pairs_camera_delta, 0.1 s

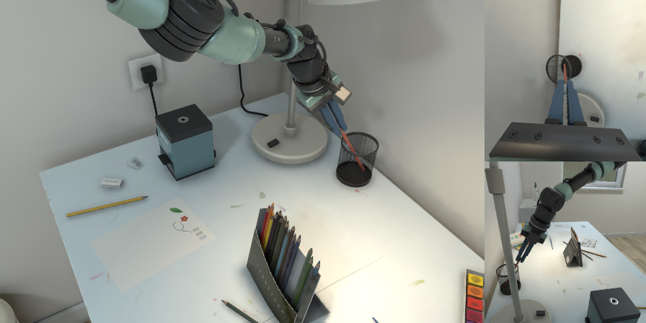R 203 -71 969, 46 54 71, -77 64 1, 6. Camera 1475, -1 -75 -66

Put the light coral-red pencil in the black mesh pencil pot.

position x=-1 y=+1 z=+0 rotation rx=+0.1 ry=+0.0 rz=+0.0 grip=-5
